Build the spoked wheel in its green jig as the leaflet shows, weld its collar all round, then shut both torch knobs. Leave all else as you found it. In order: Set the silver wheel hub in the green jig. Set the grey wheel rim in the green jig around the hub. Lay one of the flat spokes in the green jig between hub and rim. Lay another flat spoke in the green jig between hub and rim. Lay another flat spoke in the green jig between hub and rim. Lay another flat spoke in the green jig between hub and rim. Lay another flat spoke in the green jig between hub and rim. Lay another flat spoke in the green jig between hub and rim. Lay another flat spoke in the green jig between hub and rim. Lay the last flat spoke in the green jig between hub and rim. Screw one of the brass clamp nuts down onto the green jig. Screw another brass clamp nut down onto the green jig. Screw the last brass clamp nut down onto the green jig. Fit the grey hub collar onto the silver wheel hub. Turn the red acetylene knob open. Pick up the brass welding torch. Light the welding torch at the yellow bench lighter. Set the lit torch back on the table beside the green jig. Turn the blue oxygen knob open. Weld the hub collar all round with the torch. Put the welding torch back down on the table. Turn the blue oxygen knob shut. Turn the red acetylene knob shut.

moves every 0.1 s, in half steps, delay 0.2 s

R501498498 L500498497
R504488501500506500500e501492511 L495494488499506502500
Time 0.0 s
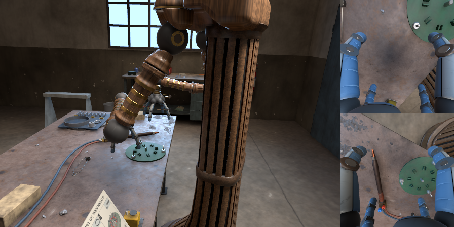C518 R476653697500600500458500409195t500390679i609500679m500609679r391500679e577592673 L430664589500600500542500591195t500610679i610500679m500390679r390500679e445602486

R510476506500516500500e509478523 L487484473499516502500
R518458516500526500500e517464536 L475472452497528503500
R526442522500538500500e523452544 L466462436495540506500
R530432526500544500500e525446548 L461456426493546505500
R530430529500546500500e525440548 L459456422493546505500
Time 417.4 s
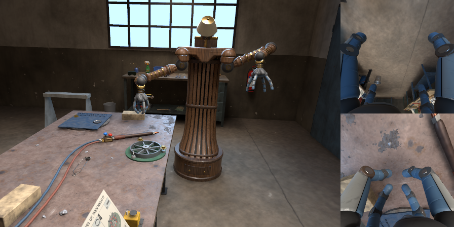C518 R436670776500600500412500452044t500468679i532500679m500532679r468500679e427614878 L692606752500595467572523566195t500610679i610500679m500390679r390500679e749524861

B472492501
B480494501
B488497501
B495498501
B499495501
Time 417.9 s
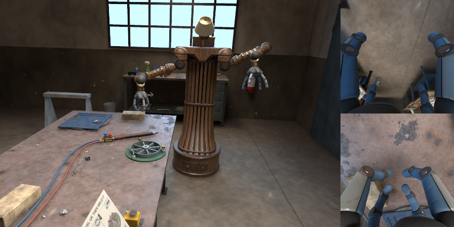C518 R434670793500600500413500451044t500468679i532500679m500532679r468500679e425614895 L690606771500595467571523566195t500610679i610500679m500390679r390500679e747524880

B499487503
B497478507
B495469509
B493461511
B492454513
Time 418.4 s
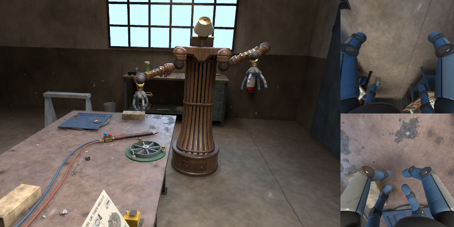C518 R432670793500600501413500450044t500468679i532500679m500532679r468500679e420614896 L688607774500595468570523567195t500610679i610500679m500390679r390500679e742524885

B492449515
B492444517
B492440518
B491437519
B490435519
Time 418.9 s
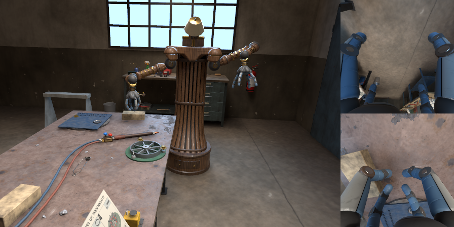C518 R413670793500600500416500446044t500468679i532500679m500532679r468500679e396614895 L670606787502595468567523571195t500610679i610500679m500390679r390500679e718524901

B490435519
B491436519
B491437518
B491440517
B492445516
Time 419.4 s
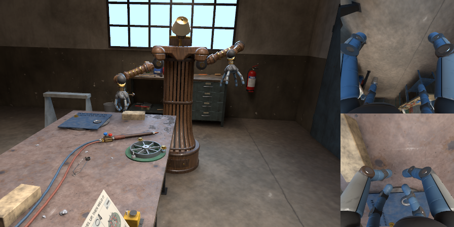C518 R388670790500600500420500440044t500468679i532500679m500532679r468500679e364614890 L645606803504595468561523576195t500610679i610500679m500390679r390500679e685524920

B493451515
B493457513
B494464511
B495471509
B497480506
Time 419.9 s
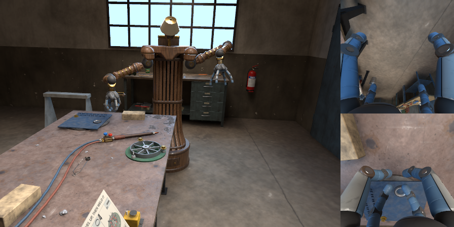C518 R368670785500600500424501435044t500468679i532500679m500532679r468500679e338614884 L623606814506595468557523579195t500610679i610500679m500390679r390500679e657524933

B498489503
hold
hold
hold
hold
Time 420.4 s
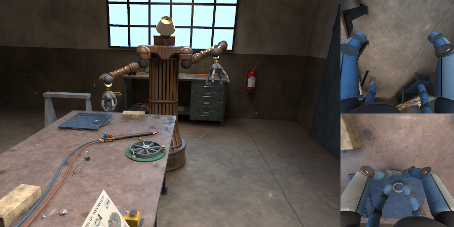C518 R361670784500600500425501433044t500468679i532500679m500532679r468500679e330614882 L616606818507595468555523580195t500610679i610500679m500390679r390500679e647524938

hold
R482502508500490500500
R463502515500478500500
R441502523500466500500
R428504528500456500500
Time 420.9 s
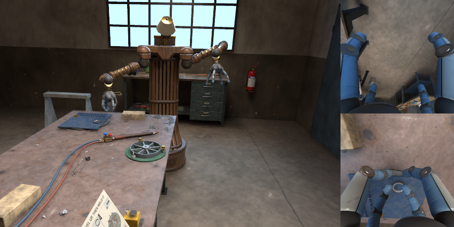C518 R360670784500600500428500431044t500468679i532500679m500532679r468500679e330614883 L616606818507595468555523580195t500610679i610500679m500390679r390500679e647524938

R420506531498452499500e477476541
R417506531500452500500
R416506530500452500500
R419506530500452500500
R419506530499452502500
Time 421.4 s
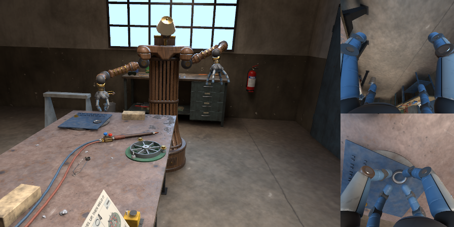C518 R341672792500600501461501408044t500468679i532500679m500532679r468500679e324609894 L616606818507595468555523580195t500610679i610500679m500390679r390500679e647524938

R420506531499452502500e487478531
R419504533500452500500
R417504531500452500500
R419506530499450502500
R420506531499450502500e491482519
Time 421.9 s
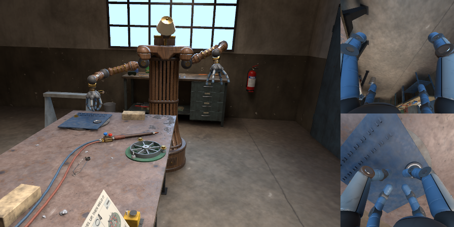C518 R318674800501600501507500400044t500468679i532500679m500532679r468500679e321605904 L616606818507595468555523580195t500610679i610500679m500390679r390500679e647524937

R420504531499452502500e493482515
R420504531499452502500e494482510
R420504531500452503500
R419504530500452503500
R420506531500452500500
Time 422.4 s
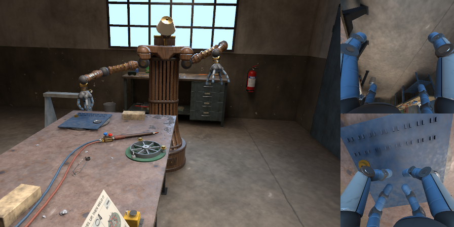C518 R295677809501600500552500414044t500468679i532500679m500532679r468500679e319601910 L616606818507595468555523580195t500610679i610500679m500390679r390500679e647524937

R420506531499452502500
R420506531499452502500
R427508529499456502500e498488487
R455522519500470503500
R482534508
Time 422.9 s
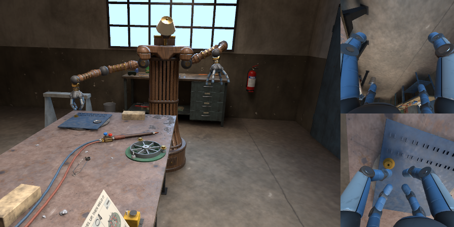C518 R272679817501600500585499447044t500468679i532500679m500532679r468500679e318599910 L616606818507595468555523580195t500610679i610500679m500390679r390500679e648524937

R499532502500496503500
R502520501
R502508501
hold
hold
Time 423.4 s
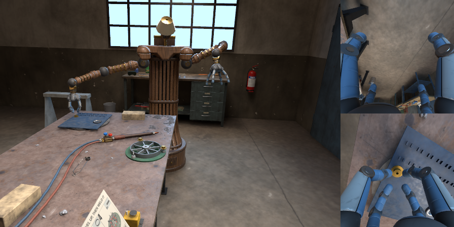C518 R266686820501600501592500460044t500468679i532500679m500532679r468500679e319601908 L616606818507595468555523580195t500610679i610500679m500390679r390500679e647524937

hold
hold
hold
R503496503
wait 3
R503516500
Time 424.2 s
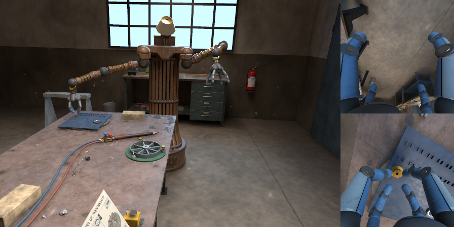C518 R266687820500600501591500460044t500468679i532500679m500532679r468500679e319601908 L616606818507595468555523580195t500610679i610500679m500390679r390500679e647524937

R503536500
R503540503
R503532503
R502524501
R502518501
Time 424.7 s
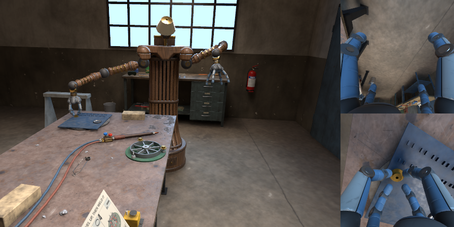C518 R266694820500600501591500460044t500468679i532500679m500532679r468500679e320604906 L616606818507595468555523580195t500610679i610500679m500390679r390500679e647524937

hold
R503502503
R502498501t500503500i497500500m500497500r503500500
Rt500509500i491500500m500491500r509500500
Rt500512500i487500500m500488500r513500500
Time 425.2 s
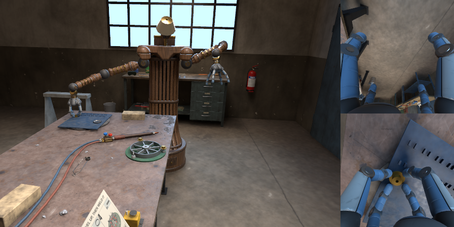C518 R266698820500600501591500460044t500468679i532500679m500532679r468500679e321607906 L616606818507595468555523580195t500610679i610500679m500390679r390500679e647524937

Rt500513500i487500500m500487500r513500500
Rt500504498i494500497m500494497r506500497
Rt500510493i483500489m500484490r516500490
Rt500517487i473500481m500473481r527500481
Rt500517489i473501483m500474483r527499483
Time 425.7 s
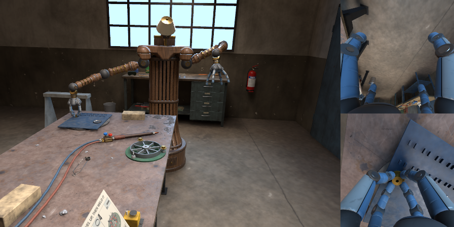C518 R266698820500600501591500459026t500478680i524500681m500523680r476500680e321607905 L616606818507595468555523580195t500610679i610500679m500390679r390500679e647524937

Rt500514492i476501486m499477486r524499486
Rt500513493i477501487m499478487r522499487
hold
R502494501
R502480501e496482502
R500460503
R502434504t500514492i476502486m499476486r524499486
R503414503
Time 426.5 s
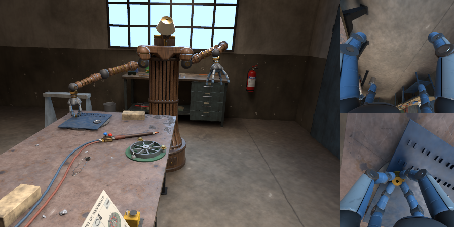C518 R266697820500600501591500460024t500479678i523498679m501522679r477501679e321605906 L616606818507595468555523580195t500610679i610500679m500390679r390500679e647524937

R502408501t500516490i473502483m499473483r527499483
R502412501t500518489i470501481m499471481r530499481e490456505
R502432501t500519488i468501479m499469479r531499479e493462502
R502454501e495476496
R502476501
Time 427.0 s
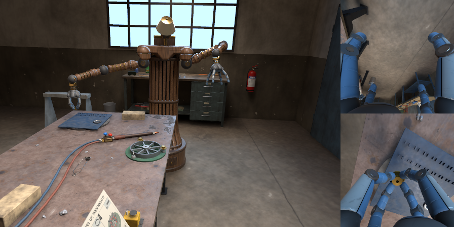C518 R266676820500600501591501459024t500479678i523499679m501522679r477501679e318595910 L616606818507595468555523580195t500610679i610500679m500390679r390500679e648524937

hold
hold
hold
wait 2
B500502500
B501509498
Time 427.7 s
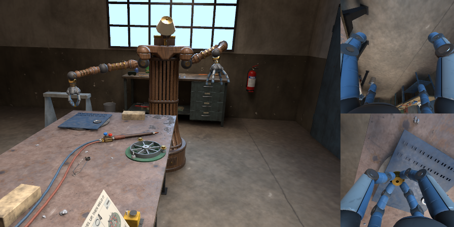C518 R266670820500600501591500460024t500479678i523498679m501522679r477501679e317592910 L616606818507595468555523580195t500610679i610500679m500390679r390500679e647524937

B503518495
B505527492
B506536491
B507544489
B509550487
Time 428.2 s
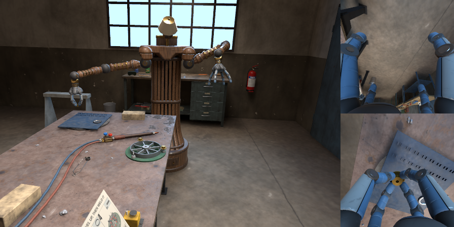C518 R273670823500600501591500458024t500479678i523498679m501522679r477501679e324592912 L623606815507595468557523579195t500610679i610500679m500390679r390500679e655524935

B510555485
B510560483
B511564482
B511566482
B511567482
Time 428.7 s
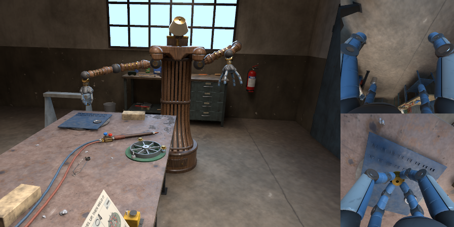C518 R300670833500600501588500452024t500479678i523498679m501522679r477501679e358592919 L648606803504595468562523575195t500610679i610500679m500390679r390500679e690524919

B512566482
B512565483
B510562484
B509557484
B509551486
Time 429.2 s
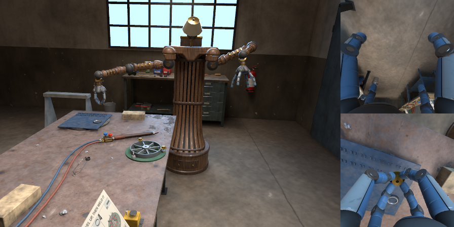C518 R327670841500600501585500447024t500479678i523498679m501522679r477501679e387592923 L673606789502595468566523572195t500610679i610500679m500390679r390500679e717524905

B508545488
B506537490
B505529492
B504520494
B502511497
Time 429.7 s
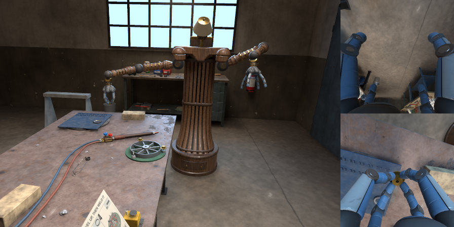C518 R348669846500600501582500443024t500479678i523498679m501522679r477501679e413592925 L691606778500595468569523568195t500610679i610500679m500390679r390500679e742524891

B501504499
B505502500
B511502499
B517504499
B522507499
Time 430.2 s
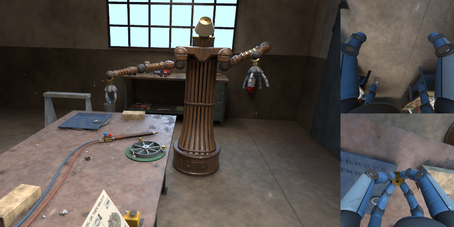C518 R351670846500600500582500442024t500479678i523498679m501522679r477501679e419592925 L693605776501594467570523568195t500610679i610500679m500390679r390500679e748524886

B528509499
B534510498
B538510498
B542511498
B546513497
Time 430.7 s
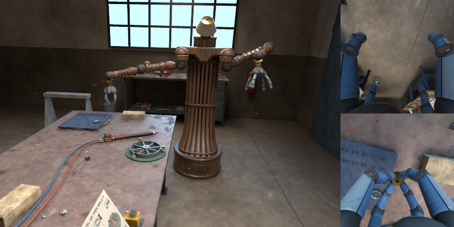C518 R353670830500600501581500442024t500479678i523498679m501522679r477501679e421592907 L696606756500595467570523567195t500610679i610500679m500390679r390500679e750524867

B550514497
B552515497
B555515497
B556516497
B557516497
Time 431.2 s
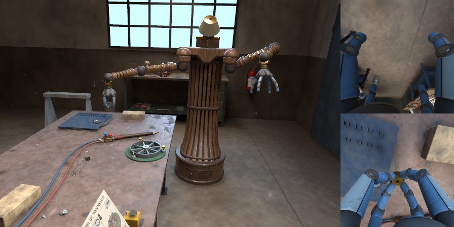C518 R356670806500600501581500441024t500479678i523498679m501522679r477501679e425592887 L698606730500595468571523567195t500610679i610500679m500390679r390500679e753524843

B558516497
B558516497
B557516497
B555515497
B553515497
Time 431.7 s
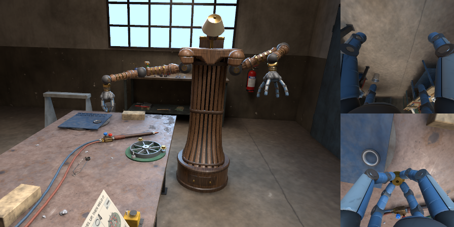C518 R359670776500600501580500440024t500479678i523498679m501522679r477501679e429592856 L700606696500595468572523566195t500610679i610500679m500390679r390500679e757524809

B550514497
B547513497
B543512498
B539511498
B535510498
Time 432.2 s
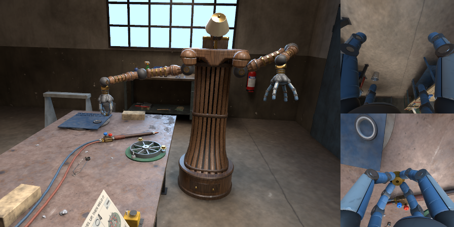C518 R362670750500600501579500439024t500479678i523498679m501522679r477501679e433592829 L702606666499595468573523565195t500610679i610500679m500390679r390500679e760524777

B530509498
B524507499
B518505499
B512503499
B506502499
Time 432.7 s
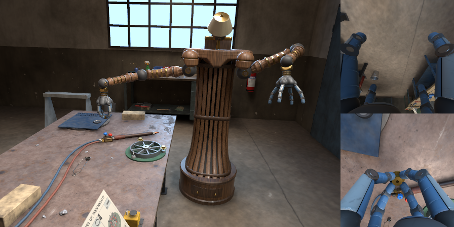C518 R364670733500600501579500439024t500479678i523498679m501522679r477501679e435592809 L703606647499595468573523564195t500610679i610500679m500390679r390500679e762524756

hold
hold
hold
hold
hold
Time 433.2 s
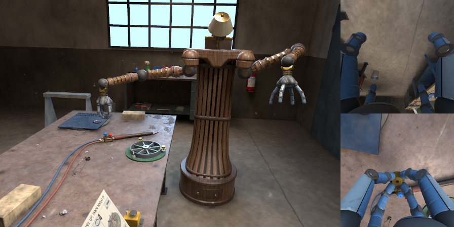C518 R364670733500600501579500438024t500479678i523498679m501522679r477501679e436592808 L703606646499595467573523564195t500610679i610500679m500390679r390500679e763524754

R514498483500492500500
R530498462500482500500
R551500435500470500500
R566502412500458500500
R575504398500454500500e498498451
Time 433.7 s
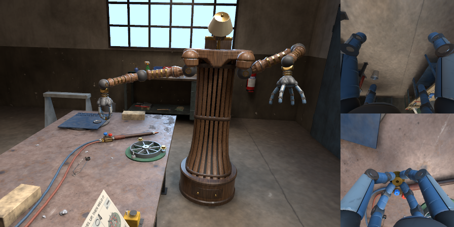C518 R368670727500600501584500446024t500479678i523498679m501522679r477501679e435593806 L703606646499595468573523564195t500610679i610500679m500390679r390500679e763524754

R578504395500452500500
R578504395500450500500
R579506394498450499500
R578504395497452500500e503500423
R578502395497452500500e507498422
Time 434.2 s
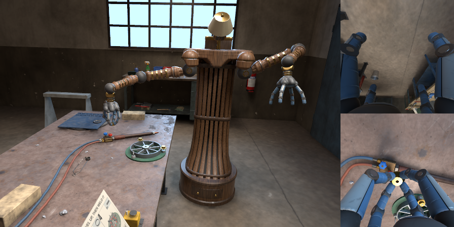C518 R390673694500600501600500494024t500479678i523498679m501522679r477501679e435594788 L703606645499595468573523564195t500610679i610500679m500390679r390500679e762524754

R578502395497452500500e511500414
R579504394498452499500e518504409
R578504395500452500500e523504403
R578504395499450502500e527500402
R578504395497450500500e533498401
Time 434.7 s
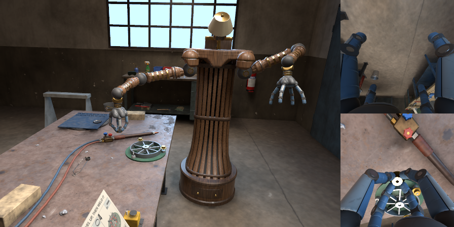C518 R409675667501600501593499536024t500479678i523498679m501522679r477501679e437594769 L703606645499595468573523564195t500610679i610500679m500390679r390500679e763524754

R578504395497452500500e539498396
R578504395499452502500
R576504397499452502500
R572506401497454500500
R565508413497460500500
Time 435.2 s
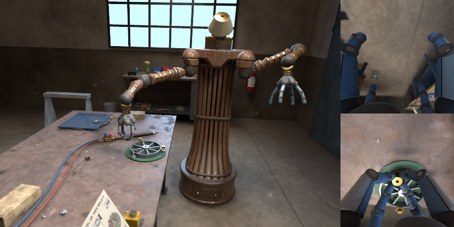C518 R429677637500600501566499575024t500479678i523498679m501522679r477501679e446594742 L703606645499595468573523564195t500610679i610500679m500390679r390500679e763524754

R541522446499474502500
R517536480499490502500
R501534498e515514489
R497524503497500500500
R497510503
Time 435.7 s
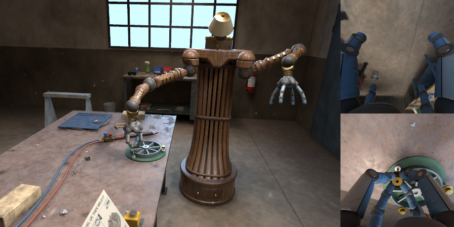C518 R441683621500600501545499589024t500479678i523498679m501522679r477501679e460596722 L704606645499595468573523564195t500610679i610500679m500390679r390500679e763524754

hold
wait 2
R500496503
hold
R499496504
R499498504
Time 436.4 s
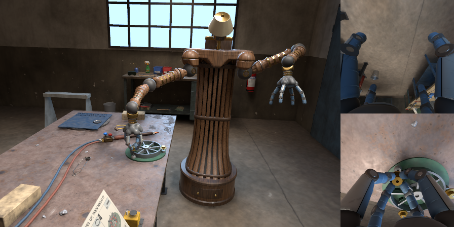C518 R440686620500600500545500589024t500479678i523498679m501522679r477501679e460598722 L703606645499595468573523564195t500610679i610500679m500390679r390500679e763524754

hold
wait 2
R500504503
R500510506
hold
R500500503
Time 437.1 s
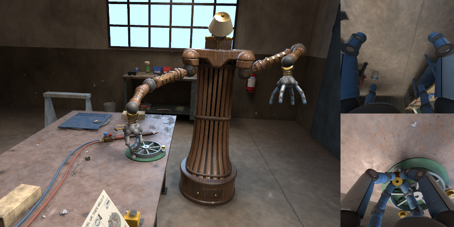C518 R440686621500600500545500589024t500479678i523498679m501522679r477501679e460598722 L703606645499595468573523564195t500610679i610500679m500390679r390500679e763524754

R500498503
hold
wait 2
R502502501
R502506501
R500508503
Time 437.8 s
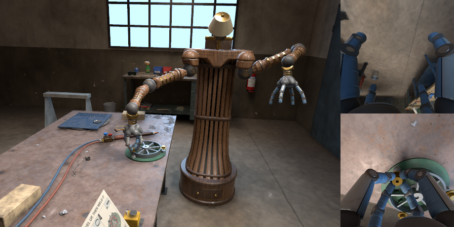C518 R440688621500600500545500589024t500479678i523498679m501522679r477501679e460599723 L703606645499595468573523564195t500610679i610500679m500390679r390500679e763524754

R500508503
R500510503
R500512503
R500514503
R502512501
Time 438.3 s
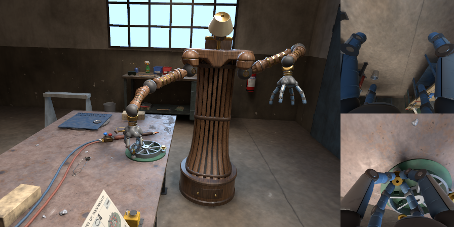C518 R440691621500600500545500589024t500479678i523499679m501523679r477501679e461600722 L703606645499595468573523564195t500610679i610500679m500390679r390500679e763524754

hold
R499500502
hold
hold
R500500500499540502500t500518490i471502482m499472482r529499482
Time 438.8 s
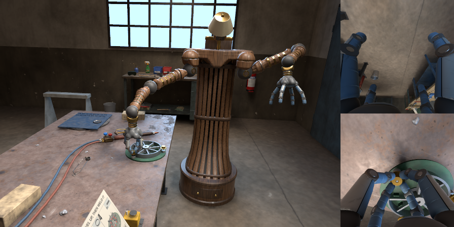C518 R440693621500600501545499589024t500479678i523498679m501522679r477501679e462602721 L703606645499595468573523564195t500610679i610500679m500390679r390500679e763524754

R500500500499580502500t500517490i473502483m499474483r527499483e505500497
R500500503497592500500t500516491i474502484m499475484r526499484
R500500503497594500500t500515492i475502485m499476485r525499485
R499500502499594502500m499477486r524499486e507506495
R499500502499592502500t500514492i476502486r523499486
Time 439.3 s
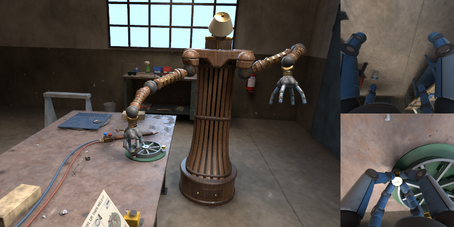C518 R440693621500600500586499551024t500479678i523498679m501522679r477501679e462602721 L703606645499595468573523564195t500610679i610500679m500390679r390500679e763524754

R500500503499592502500
R500500503499594502500m499478487
R502500501500596500500e518538494
R502500501500596500500i477502487r522499487e531564495
R500500503500596503500e535562490
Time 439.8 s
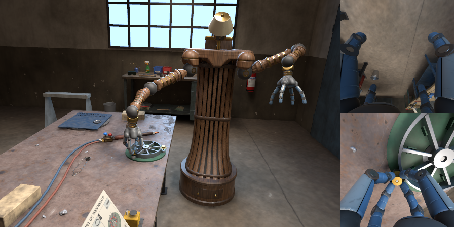C518 R440693621500600500593500464024t500479678i523498679m501523679r477501679e462604722 L703606645499595468573523564195t500610679i610500679m500390679r390500679e763524754

R500500503500596503500
R500500503502596501500
R500500503502596501500
R500500503502598501500
R500500503500598500500
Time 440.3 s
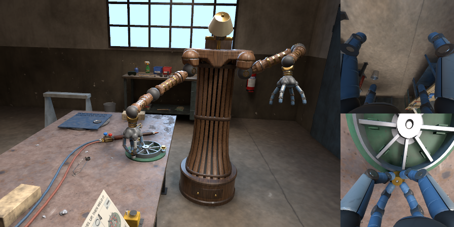C518 R440693621500600500527500404024t500479678i523498679m501522679r477501679e467616722 L704606645499595468573523564195t500610679i610500679m500390679r390500679e763524754

R500500503500596500500
R500500503502596501500e513502488
R500500503503596500500
R500500503501596498500
R502500504500596500500
